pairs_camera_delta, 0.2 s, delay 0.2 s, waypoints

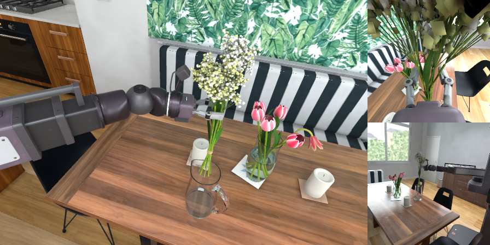R 87 -31 537, 99 12 5, -4 64 -77, 38. Camera 1540, 6 -76 -64

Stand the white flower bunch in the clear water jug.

position x=-4 y=+53 z=+45 rotation rx=+0.0 ry=+0.1 rz=-0.1 grip=-15
